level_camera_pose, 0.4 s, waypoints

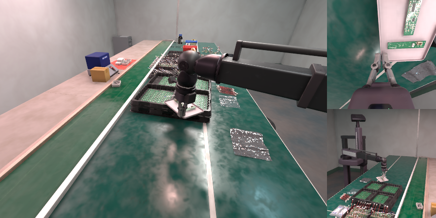R 74 324 501, -4 100 7, 86 0 51, 2. Camera 420, 1 52 85, 100 -2 0
R518581375496600507586500551002

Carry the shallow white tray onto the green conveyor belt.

R492581372494600505570501571000
